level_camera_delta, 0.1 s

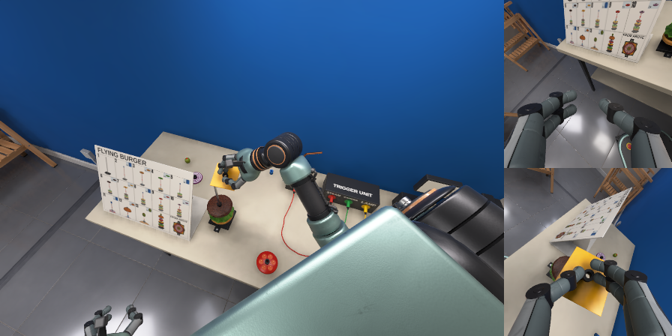R -83 525 383, -67 71 21, -23 -47 85, 10, tips 0 -14 145, 12 11 146, -12 15 147. L -342 653 39, -36 69 63, 93 27 24, 32, tips 0 25 146, 12 -24 147, -12 -24 147. Base. Head -30 52. Camera 1700, 0 79 62, 100 0 0

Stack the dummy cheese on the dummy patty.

R478502499484506504490t500503499i500500500m500495498 L500500500500500500501t500500500i500500500m500500500 B500500500
